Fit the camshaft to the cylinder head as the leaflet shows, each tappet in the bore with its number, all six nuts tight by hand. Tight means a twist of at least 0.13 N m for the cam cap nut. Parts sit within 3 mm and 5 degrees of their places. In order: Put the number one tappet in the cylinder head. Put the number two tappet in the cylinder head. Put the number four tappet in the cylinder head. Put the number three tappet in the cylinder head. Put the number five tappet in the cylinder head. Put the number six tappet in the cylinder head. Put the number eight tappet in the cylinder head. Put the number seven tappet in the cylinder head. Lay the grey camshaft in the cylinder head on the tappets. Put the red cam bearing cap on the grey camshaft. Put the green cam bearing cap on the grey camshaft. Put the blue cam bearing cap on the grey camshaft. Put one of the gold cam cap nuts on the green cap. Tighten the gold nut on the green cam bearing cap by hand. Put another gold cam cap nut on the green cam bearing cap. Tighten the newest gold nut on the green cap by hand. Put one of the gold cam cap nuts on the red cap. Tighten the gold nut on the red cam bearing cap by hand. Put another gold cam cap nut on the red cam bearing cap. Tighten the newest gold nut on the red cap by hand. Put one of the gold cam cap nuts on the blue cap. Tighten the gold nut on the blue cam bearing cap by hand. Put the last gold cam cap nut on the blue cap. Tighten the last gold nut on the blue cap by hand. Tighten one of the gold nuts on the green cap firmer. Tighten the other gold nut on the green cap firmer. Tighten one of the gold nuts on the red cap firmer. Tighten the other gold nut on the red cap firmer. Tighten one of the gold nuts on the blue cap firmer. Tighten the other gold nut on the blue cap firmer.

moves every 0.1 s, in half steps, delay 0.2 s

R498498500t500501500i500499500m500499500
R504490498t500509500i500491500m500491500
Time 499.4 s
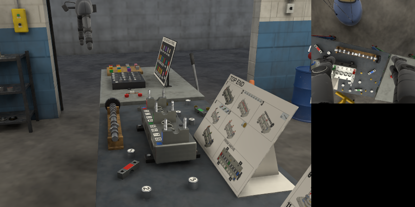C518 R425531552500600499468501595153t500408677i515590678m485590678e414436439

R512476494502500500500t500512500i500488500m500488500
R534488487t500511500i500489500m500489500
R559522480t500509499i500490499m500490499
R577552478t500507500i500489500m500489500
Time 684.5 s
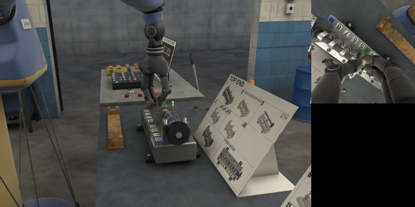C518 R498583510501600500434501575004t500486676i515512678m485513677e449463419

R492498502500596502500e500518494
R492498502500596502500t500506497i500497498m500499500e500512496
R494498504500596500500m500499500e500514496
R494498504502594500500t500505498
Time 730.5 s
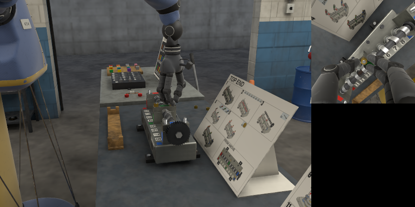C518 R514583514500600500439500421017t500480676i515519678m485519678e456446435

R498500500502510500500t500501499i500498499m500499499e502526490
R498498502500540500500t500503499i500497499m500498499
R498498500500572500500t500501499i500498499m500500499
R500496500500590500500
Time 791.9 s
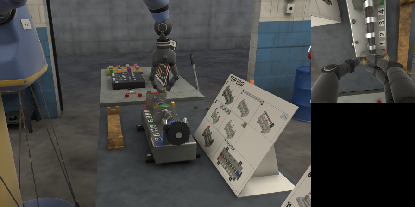C518 R506582559500600500400500493018t500479676i515519678m485519678e472446467

R496496504500396500500
R496496504500398500500e495472520
R494498504500398498500
R494498502500398498500
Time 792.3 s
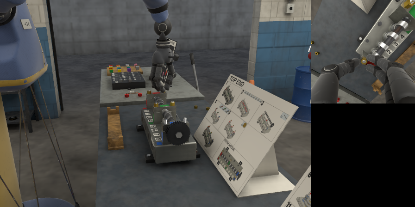C518 R506582559500600500433500426018t500479676i515519678m485519678e471439471

R494498500500398500500e495474522
R496498502500398500500
R496496502500398498500
R494498500498402498500t500503500i500497500m500497500
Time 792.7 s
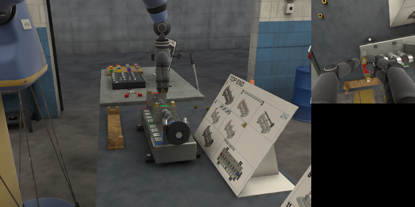C518 R505583559500600500502500400018t500479676i515519678m485519678e469433476

R496498502500436498500t500504500i500495500m500496500
R496500504500474500500t500504500i500495500m500496500e504510498
Rt500504500i500496500m500495500
Rt500501500m500499500
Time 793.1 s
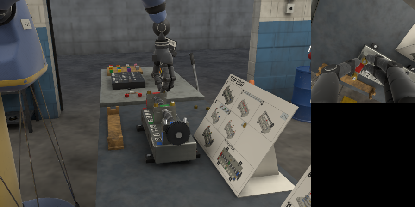C518 R505582559501600500561500421014t500481676i515517678m485517678e468427480

Rt500503499i500497499m500497499
Rt500506498i500495498m500496498
R496498502500504500500e506514492
R498498502500536500500t500506498i500494498m500494498e515548466
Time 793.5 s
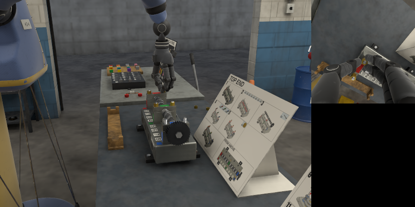C518 R505583559500600500563500423008t500484676i515514678m485515678e468429479

R500496502500574500500i500493497
R500498502500596500500
R500498502500602500500
R500498502500604500500i500494498
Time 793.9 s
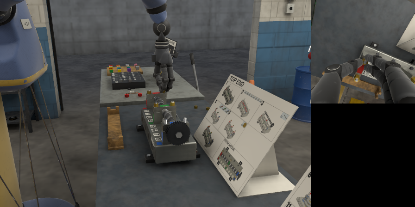C518 R505583560500600500541500409004t500487675i515513678m485513677e470435474

R500498500500604500500e507536482
R500498500500604500500t500505498
R500498500500604500500
R500498498500602502500e505532480
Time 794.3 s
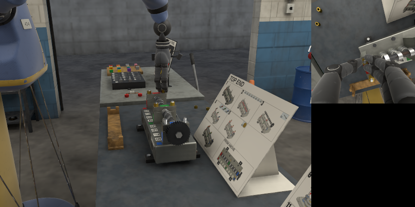C518 R506583560500600500468500405003t500487676i515512677m485512677e471442470

R500498498500602502500
R498498498500602500500
R498498498500602500500e503530482
R498498498500598500500t500506498i500496499
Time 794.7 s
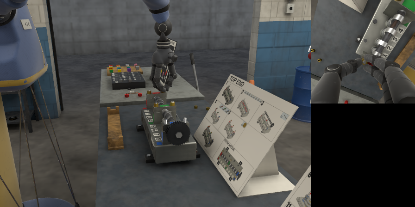C518 R506583559500600500412500453003t500486676i515511677m485512677e472449466

R496498498500594500500e502514492
R496498498500592500500e502512496
R496498498500594500500
R496498498500598500500e504528488
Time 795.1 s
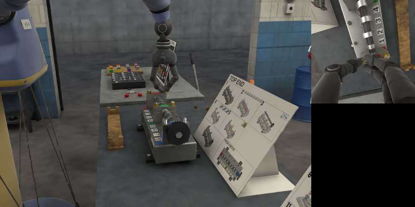C518 R506583558500600500403500523003t500486676i515511678m485512677e473453464

R494498498502598500500
R494498500502598500500e502524490
R494498500500598502500
R494498502500596502500
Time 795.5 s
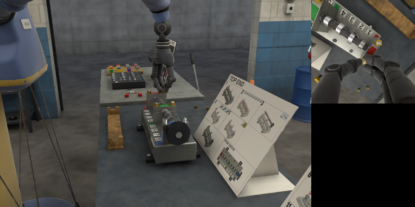C518 R506583558501600500441500581003t500487676i515512678m485512677e473457461

R494498502500598500500e504526494
R494498502500598500500m500497500
R494498502500598500500e502524492
R496498502502598500500
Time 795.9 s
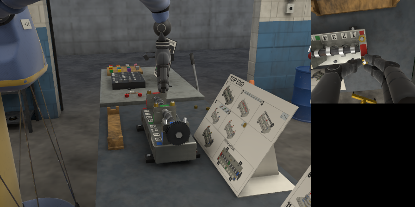C518 R505583558500600500509500600003t500487676i515512678m485512677e474462460

R496498504502598500500t500505498i500496499e502524494
R496498504500598500500t500503498i500497499m500498499
R496500504500598500500t500503499i500498499m500499499
R498500504500594500500t500502499e502522494
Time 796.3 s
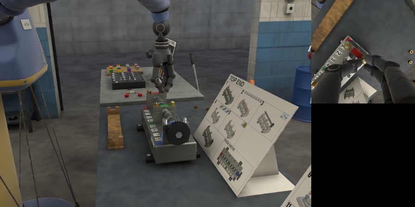C518 R504583558500600500572500569003t500487676i515512678m485512678e474466458

R498498502500566500500t500501500i500499500m500499500e500504498
R500494502500528500500t500500501i500501500m500500501e498486500
Rt500499500i500502500m500502500
Rt500498499i500504500m500504500
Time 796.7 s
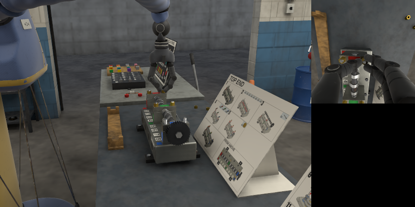C518 R504583559500600500599500513003t500486676i515512678m485512677e474469458

Rt500496499i500505500m500505500
Rt500494500i500508501m500506501
Ri500507500m500504500
R498496502500498500500i500504500m500503500
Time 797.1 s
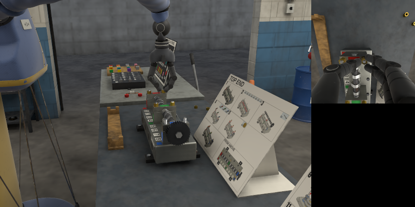C518 R504583559500600500599500511009t500484676i515515678m485515678e474468458

R498496502500468500500i500501500
R498498500500430500500i500499500e498486502
R498498500500408500500
R498496500498404498500
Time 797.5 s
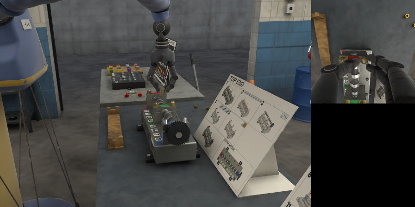C518 R505583558500600500598500519019t500479676i515521678m485519678e474467458

R498498500498402498500e498482504
R500498502500402500500
R500496502500404500500e498480508
R500498500498404500500
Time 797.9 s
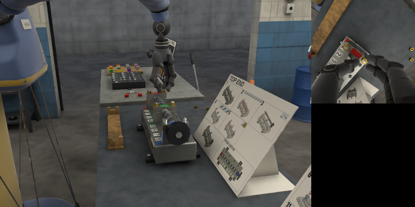C518 R505583558501600500563500578019t500479676i515520678m485520678e474463459

R500496502498404498500
R500498502500404500500e498482508
R500498502500402500500
R500496504500402500500e498478512
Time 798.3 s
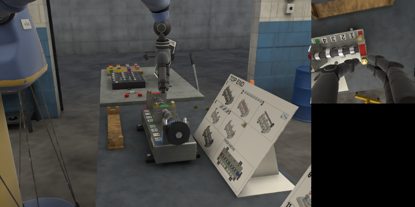C518 R505583558500600500497500600019t500479676i515520678m485520678e473458461

R498496504500400498500
R500496504500398498500e496474512
R498496504498398498500
R498496504498400498500
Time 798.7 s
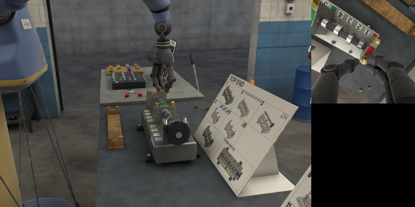C518 R506583558500600500432500573019t500479676i515520678m485520678e473453463

R498498506500400500500e498478514
R498498504500398500500
R496496504500398500500
R496498504498400498500e497476518
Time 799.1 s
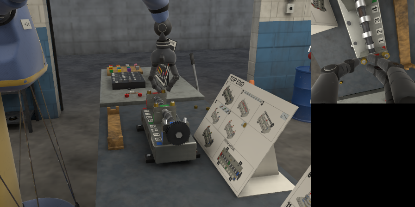C518 R506583559500600500400500507019t500479676i515520678m485520678e472447467

R496496504500400498500
R494496504500398500500e495472520
R496496504500398500500
R496498504500410498500t500504500i500495500m500495500
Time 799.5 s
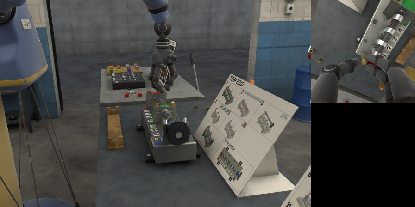C518 R506583559500600500422500438019t500479676i515520678m485520678e471441470

R498500502500448498500
R498500502t500504500i500495500m500495500e506516496
R498500502t500504500i500496500m500496500e506520492
R498500502500512500500t500501499i500498499m500499499e508528488
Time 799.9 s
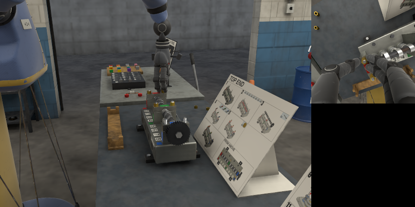C518 R505583559500600500471500404013t500481676i515517678m485517678e470436474

R500498502500546500500t500503499i500497499m500497499
R500496500500578500500t500502499m500499499
R500496500500596500500t500503499i500497499m500497499
R500498500500600500500t500503499i500497499
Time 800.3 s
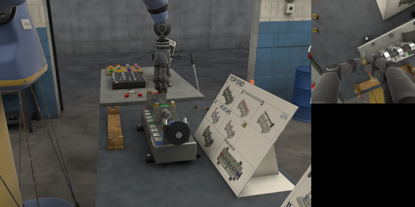C518 R506583559500600500458500409007t500484676i515514678m485514677e471441471

R500498500500602502500t500504499m500496499
R498498498500602500500t500504499i500496499e506534484
R498498498500604500500t500505499m500496499
R498498498500602500500t500505498i500495498m500495498e504528484
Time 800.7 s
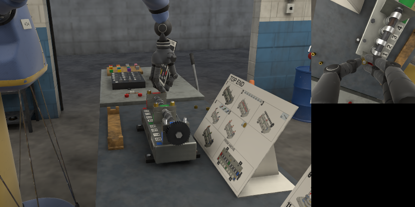C518 R506583559500600500409500459005t500485675i515513678m485513677e472448467

R498498498500596500500i500496499
R496498498500592500500t500506498e500510492
R496498500500592500500m500495498e500508494
R496498500500594500500
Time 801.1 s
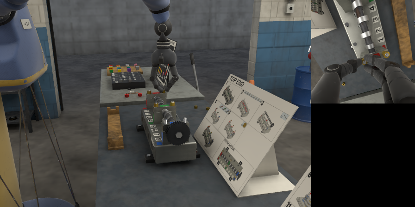C518 R506583558500600500405500531003t500486676i515511677m485512677e473453464

R496498500502598500500e504530490
R494500500502598500500m500495499
R494500500500598502500e504526492
R494500500500598502500t500504498i500498499m500497499
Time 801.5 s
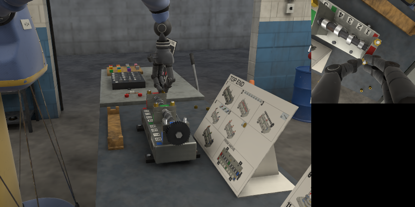C518 R506583558500600500447500585002t500487676i515511677m485512677e473456462

R494500502500598500500
R494500502500598500500e502526488
R496498502500582500500t500502499i500498499m500498499
R498496504500546500500t500501500i500499500m500499500e500498500
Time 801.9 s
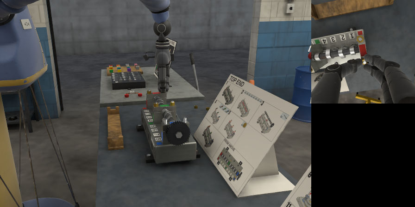C518 R505583558500600500516500599002t500487675i515511677m485512677e473462460

R498496504t500499500i500501500m500501500
Rt500498500i500504500m500502500e498488502
Rt500497500i500505501m500504500
Rt500495500i500508501m500506500
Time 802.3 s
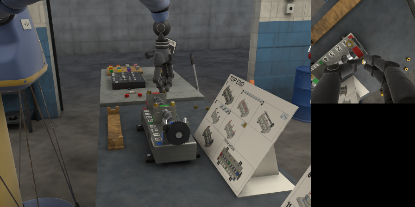C518 R505583558500600500552500585004t500486676i515511677m485512677e474462460

Rt500495500i500508501m500506500
Rt500496501i500508501m500504501
R498488502t500495501m500505501
R500470504500498500500i500503500e494464508
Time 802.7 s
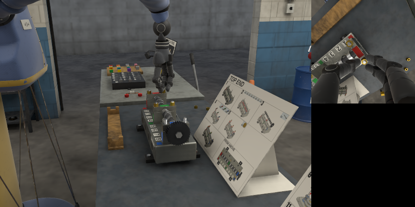C518 R505583558500600500552500586014t500481676i515518678m485518677e473461460

R508456516500488500500e495442524
R527458541500466500500e506452552
R546482563500444500500e518480573
R560520574498432500500e529506591
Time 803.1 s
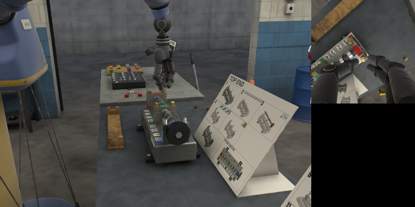C518 R506578559500600500549500587023t500477677i515522678m485522678e472453462

R564552578500428500500e535538593
R564566580500428498500
R560568576500428498500
R560564578500428496500
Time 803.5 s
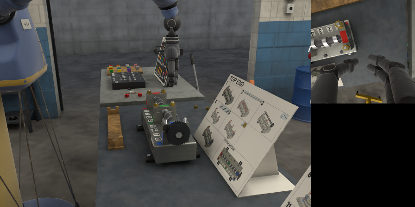C518 R518581574499600500504500600024t500476677i515523678m485523678e478453481

R560564578502428496500e517534612
R562564580502428498500
R562566578502428498500
R560566578502430496500
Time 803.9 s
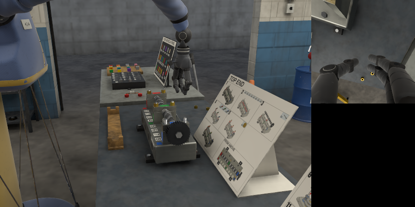C518 R531595590499600500453500588024t500476677i515523678m485523678e482460504

R558562570502434496500e501576604
R550552561500442496500e499582588
R537542547500454496500e498580566
R525528533500470496500e497556548
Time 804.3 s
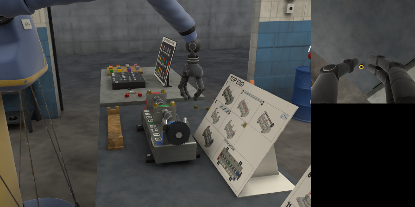C518 R545609606498600500416499554024t500476677i515523678m485523678e483471528

R515518520500482496500e495538536
R506506510500492496500
hold
hold
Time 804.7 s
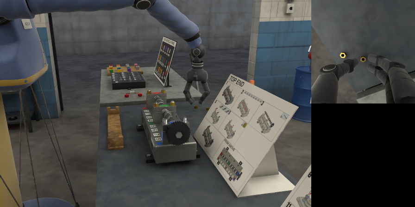C518 R551616614499600500405499531024t500476677i515523678m485523678e482482539

R498498500500500500500
hold
R498504500
R502516500
